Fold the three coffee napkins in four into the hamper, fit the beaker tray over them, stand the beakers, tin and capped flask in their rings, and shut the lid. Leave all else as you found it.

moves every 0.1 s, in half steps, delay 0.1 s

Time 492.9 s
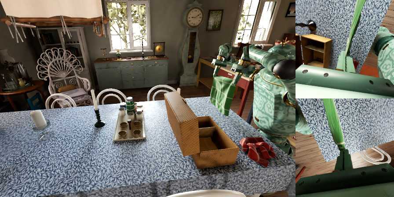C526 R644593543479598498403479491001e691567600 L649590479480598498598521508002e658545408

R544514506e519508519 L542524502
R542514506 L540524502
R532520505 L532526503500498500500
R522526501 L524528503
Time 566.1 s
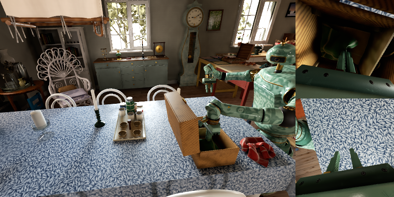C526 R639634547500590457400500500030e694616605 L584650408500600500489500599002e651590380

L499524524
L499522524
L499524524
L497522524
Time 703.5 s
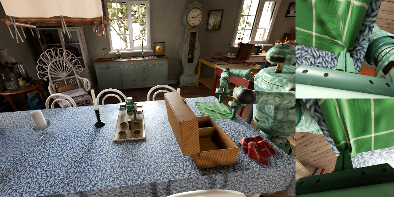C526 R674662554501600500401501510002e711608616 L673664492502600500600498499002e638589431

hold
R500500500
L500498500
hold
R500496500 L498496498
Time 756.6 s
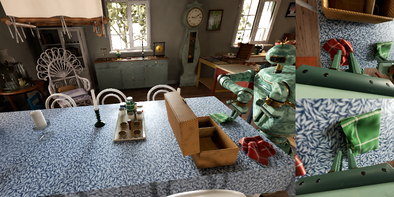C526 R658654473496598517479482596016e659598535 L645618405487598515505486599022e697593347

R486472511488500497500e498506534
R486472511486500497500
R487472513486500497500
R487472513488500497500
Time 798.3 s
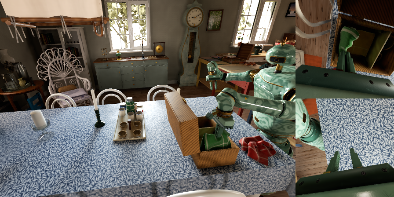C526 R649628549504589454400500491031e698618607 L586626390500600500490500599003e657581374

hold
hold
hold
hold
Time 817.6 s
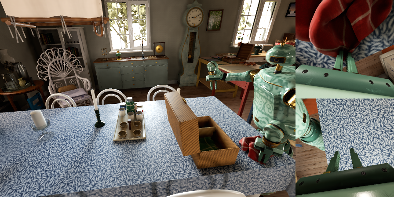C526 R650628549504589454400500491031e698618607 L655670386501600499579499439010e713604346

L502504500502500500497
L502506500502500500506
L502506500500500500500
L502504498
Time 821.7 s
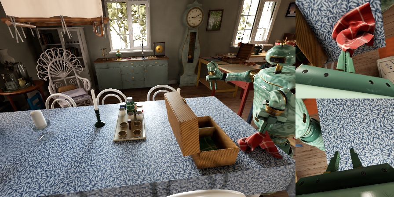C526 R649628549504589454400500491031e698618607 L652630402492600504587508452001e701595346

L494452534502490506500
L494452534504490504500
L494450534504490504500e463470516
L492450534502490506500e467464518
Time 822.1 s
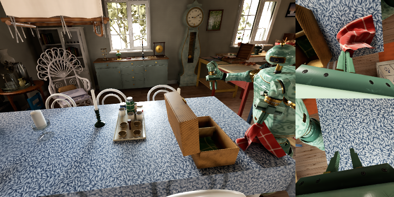C526 R649628549504589454400500491031e698618607 L651619410488599505590513458001e692591349

L494450534502490506500
L494450534502490506500
L491450532504492506500
L493450532504490506500
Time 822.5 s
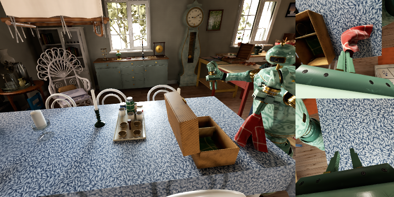C526 R649628549504589454400500491031e698618607 L649607418483598505592518466001e683581354

L494450534502490506500e481450523
L492452538502490506500e485442527
L492456540502490506500
L492458542502490506500
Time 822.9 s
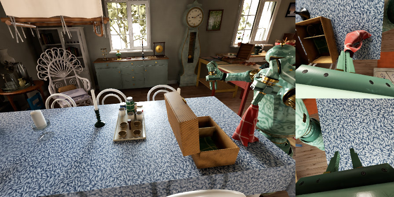C526 R649628549504589454400500491031e698618607 L647597426478597505594522474001e679569360

L492458540502490508500
L492456542502488508500
L492456542502488508500
L492458542502490508500e496450536
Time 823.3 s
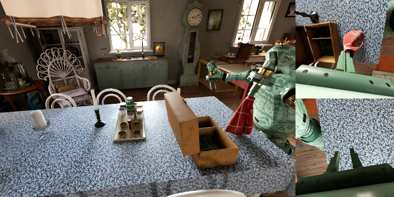C526 R649628549504589454400500491031e698618607 L645588435473596504595527482001e675560368

L492458540502490508500
L492456540502490508500
L492456542502490508500
L492456542502490508500
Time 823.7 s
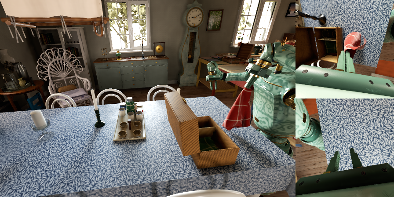C526 R650628549504589454400500491031e698618607 L643580443468595503594532489001e675552374

L492458540500490508500
L492466542500490506500
L494472544500490506500
L494476546500490506500
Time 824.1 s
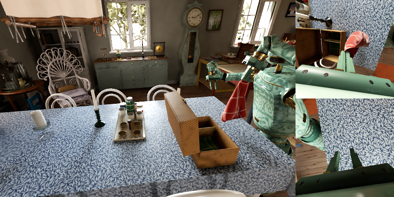C526 R650628549504589454400500491031e698618607 L641571452464593501593536496001e674543384

L494476546502490506500e488480549
L494476544502490504500e486484549
L494476544500492504500
L494476546500492506500
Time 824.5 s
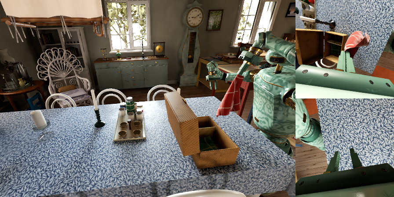C526 R649628549504589454400500491031e698618607 L639566462461592498592539503001e672538395

L496478542500492506500
L497486526
L498494508500498502500
hold
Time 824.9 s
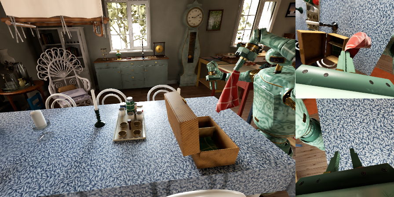C526 R650628549504589454400500491031e698618607 L638562470458591496590542508001e673534404

hold
hold
hold
hold
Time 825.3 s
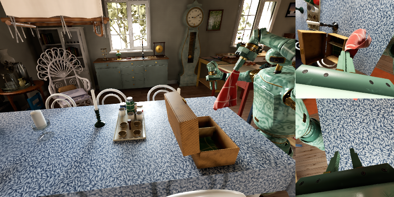C526 R649628549504589454400500491031e698618607 L638562470458591495590543508001e673533404

hold
hold
hold
hold
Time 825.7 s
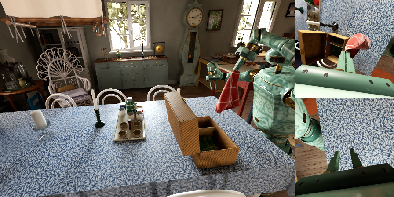C526 R649628549504589454400500491031e698618607 L638562470458591496590543508001e673533404

hold
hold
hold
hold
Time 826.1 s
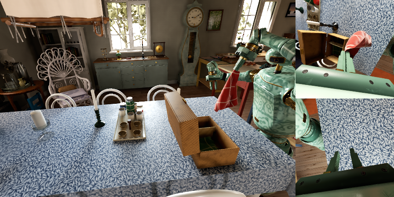C526 R649628549504589454400500491031e698618607 L638562470458591496590543508001e673533404

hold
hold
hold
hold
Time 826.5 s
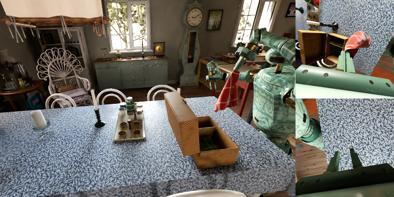C526 R649628549504589454400500491031e698618607 L638562470458591496590543508001e673533404

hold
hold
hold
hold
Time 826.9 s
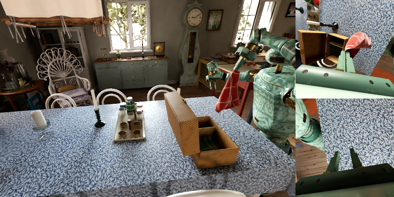C526 R649628549504589454400500491031e698618607 L638562470458591496590543508001e673533404

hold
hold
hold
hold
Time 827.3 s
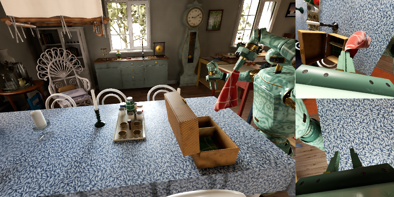C526 R649628549504589454400500491031e698618607 L638562470458591496590543508001e673533404

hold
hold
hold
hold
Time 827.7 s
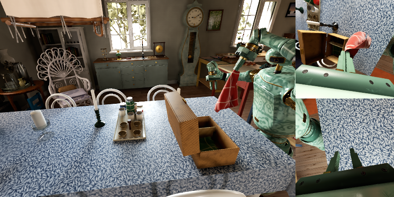C526 R649628549504589454400500491031e698618607 L638562470458591496590543508001e673533404

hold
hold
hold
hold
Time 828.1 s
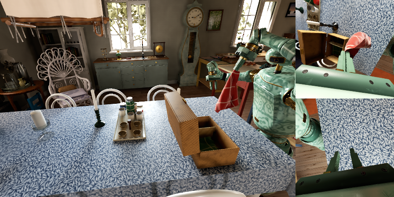C526 R649628549504589454400500491031e698618607 L638562470458591496590543508001e673533404

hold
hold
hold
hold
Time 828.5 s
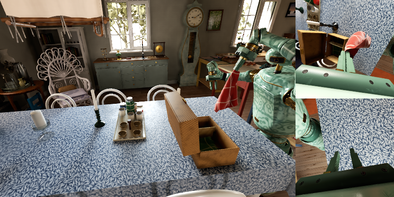C526 R649628549504589454400500491031e698618607 L638562470458591496590543508001e673533404

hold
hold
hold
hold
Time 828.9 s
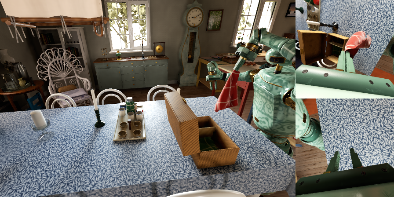C526 R649628549504589454400500491031e698618607 L638562470458591496590543508001e673533404

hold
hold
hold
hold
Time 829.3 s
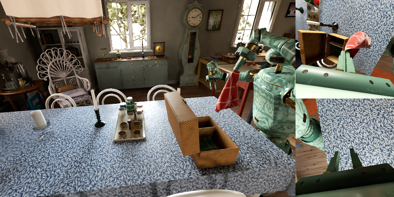C526 R649628549504589454400500491031e698618607 L638562470458591496590543508001e673533404

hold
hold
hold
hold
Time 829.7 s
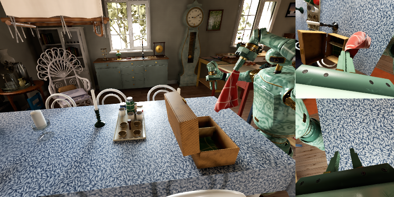C526 R649628549504589454400500491031e698618607 L638562470458591496590543508001e673533404

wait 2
R495490486488502499504
R489480470478504499500
R486476465474504499500
R486476465474504499500
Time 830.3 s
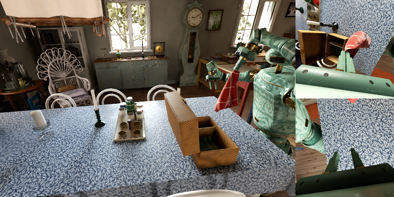C526 R648625545504584445400500492035e696621605 L638562470458591496590543508001e673533404

R486476465472504499500
R487478469474504499500
R491486480484502499500
hold
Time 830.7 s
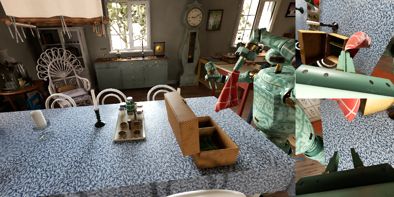C526 R645621539503573432400499495035e695624602 L638562470458591496590543508001e673533404

hold
hold
R495488486488502499500
R489478472478504499500e489528476
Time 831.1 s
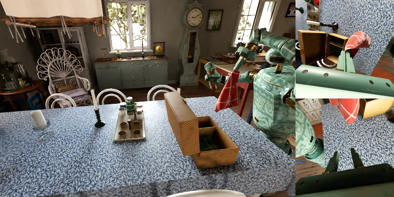C526 R644620537503571429400499495035e694625602 L638562470458591496590543508001e673533404

R484476465474504499500e487532471
R484476465472504499500e489530472
R486476467472504499500e491530472
R487476471474504499500e491528472
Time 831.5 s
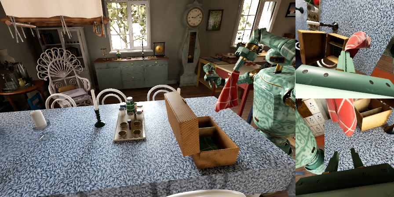C526 R641615530501555417400500498035e692631597 L638562470458591496590542508001e673533404

R493484480484502499500e493518482
Re498506492
hold
hold
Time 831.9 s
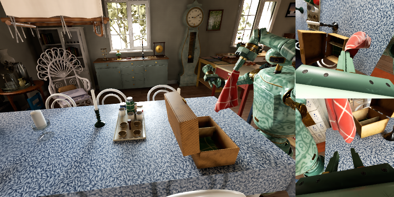C526 R639612527501547412400500499035e690634593 L638562470458591496590543508001e673533404

R500500500
hold
hold
hold
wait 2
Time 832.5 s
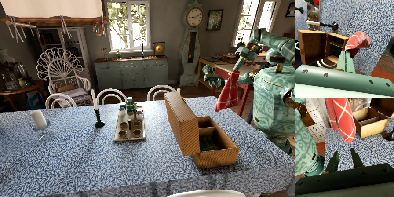C526 R639612527500547412400500499035e690634593 L638562470458591496590543508001e673533404

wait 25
Re509480524
Re518458545
R502498500e522446551
Re522442547
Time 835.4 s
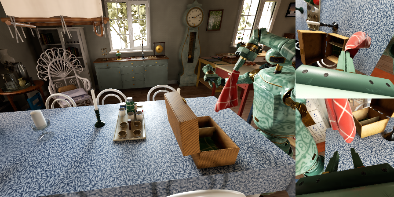C526 R639613527501547412400500499035e692630597 L638562470458591496590542508001e673533404

Re520440543
R502500502500500500500e518440537
Re517440531
Re515440525
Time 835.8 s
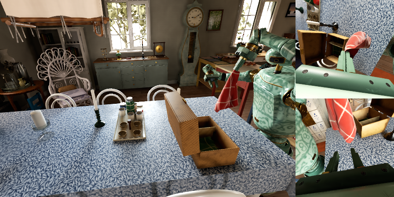C526 R639613527501547412400500499035e697615608 L638562470458591496590542508001e673533404

Re515442521
Re511444516
Re508458510
hold
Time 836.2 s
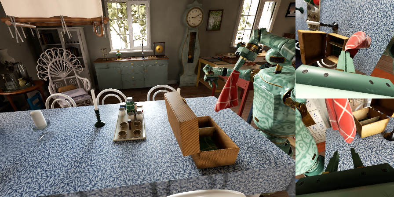C526 R639612527500547412400500500035e700603611 L638562470458591495590543508001e673533404

hold
hold
hold
L500498500502508500500e488512495
L496496500502516500500e474522491
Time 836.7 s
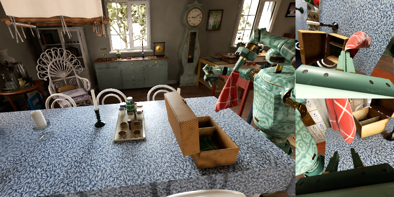C526 R639612527500547412400500500035e700603611 L638562470458591496590543507001e672534404

L492496500500520500500
L494494500500520502500
L496494500500518502500
L496496500500518500500
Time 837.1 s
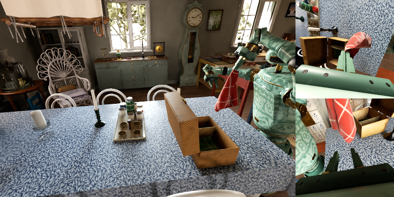C526 R639612527500547412400500500035e700603611 L637561470457590502590543496001e668537402

L494496502500518500500
L494496502500520500500
L496496500500520500500
L496496500500520500500
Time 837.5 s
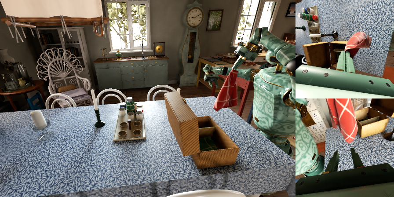C526 R639612527500547412400500500035e700603611 L635561471458591508589542483001e665540401

L496496500500520500500
L496496500500518500500
L496494500500518500500
L494494502500520502500
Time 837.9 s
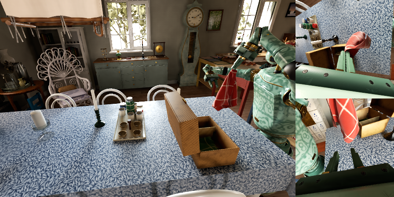C526 R639612527500547412400500500035e700603611 L634560471460591514586542471001e663544399

L494496502500520502500
L496496500500520500500
L496496500500520500500
L496496500500518500500
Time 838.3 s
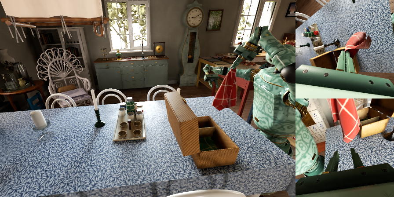C526 R639612527500547412400500500035e700603611 L633559471462591520580542458001e660547399

L496496500500518500500
L496494502500520500500
L496494502500520500500
L498496500500520500500
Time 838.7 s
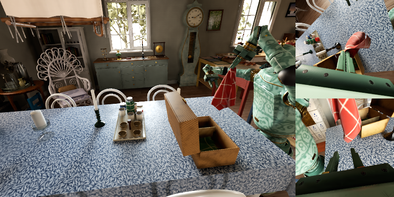C526 R639612527500547412400500500035e700603611 L632558472466591525574542447001e658549399

L498496500500520500500
L496496500500518500500
hold
hold
